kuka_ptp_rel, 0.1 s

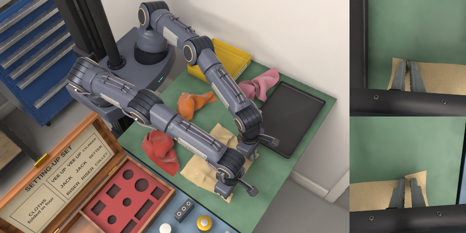R joints -3 79 -12 21 -9 79 3, 707 -192 14, 2 0 -100, 0 -100 0, 10. L joints -21 88 -3 17 -20 73 25, 702 -32 15, 18 0 -98, 1 -100 1, 8. Torso joints 525. Camera 889 -548 1091, -41 38 -83, 78 62 -10

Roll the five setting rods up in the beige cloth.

R: PTP_REL {A1 0.02, A2 0.00, A3 0.08, A4 -0.03, A5 0.08, A6 0.03, A7 -0.04}
R: GRIP(6.2)
L: PTP_REL {A1 -0.06, A2 0.17, A3 -0.06, A4 -0.31, A5 -0.04, A6 0.23, A7 0.00}
L: GRIP(4.9)
